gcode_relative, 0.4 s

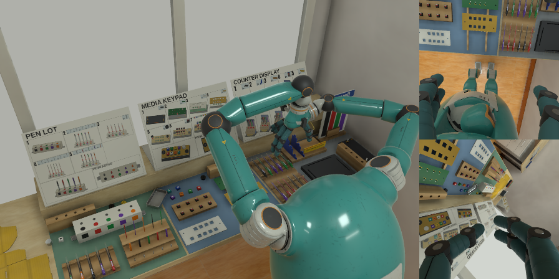R 477 -118 317, 16 92 -35, -62 37 69, 13, tips 0 -15 145, 12 15 146, -12 15 146. L 299 -57 391, 0 0 -100, 0 -100 0, 126, tips 0 75 145, 12 -74 147, -12 -74 147. Base. Camera -497 682 1259, 69 -36 -63, -46 -89 0

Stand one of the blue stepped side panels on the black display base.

T1 G91 G1 X-14.4 Y-19.5 Z-60.8 A-20.2 B15.0 C-1.4 S13.4
